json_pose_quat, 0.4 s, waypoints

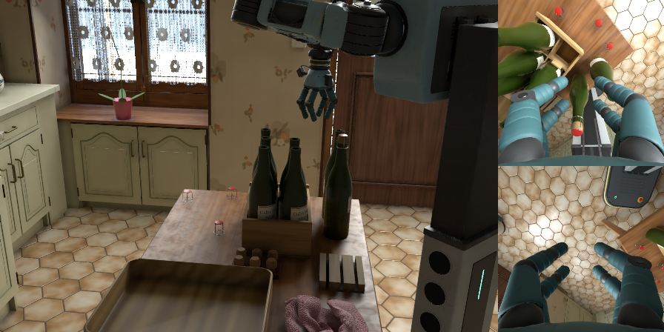R 308 -440 393, 0 0 -100, -10 99 0, 33, tips 19 -25 131, 19 25 131, -19 25 131, -19 -25 131. L 384 37 341, 0 1 -100, -4 -100 -1, 34, tips 19 25 131, 19 -25 131, -19 -25 131, -19 25 131. Base. Camera -685 1125 724, 74 -58 -34, -61 -79 1
{"right": {"position": [0.308, -0.440, 0.393], "rotation": [0.001, -0.051, 0.999, 0.000], "gripper": 0.033, "thumb": [0.019, -0.025, 0.131], "index": [0.019, 0.025, 0.131], "middle": [-0.019, 0.025, 0.131], "ring": [-0.019, -0.025, 0.131]}, "left": {"position": [0.384, 0.037, 0.341], "rotation": [0.005, -1.000, 0.022, 0.001], "gripper": 0.034, "thumb": [0.019, 0.025, 0.131], "index": [0.019, -0.025, 0.131], "middle": [-0.019, -0.025, 0.131], "ring": [-0.019, 0.025, 0.131]}, "base": [0.000, 0.000, 0.000]}

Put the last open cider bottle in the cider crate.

{"right": {"position": [0.308, -0.441, 0.393]}, "left": {"position": [0.346, -0.027, 0.324], "rotation": [0.001, -1.000, 0.016, 0.002], "ring": [-0.019, 0.026, 0.130]}}
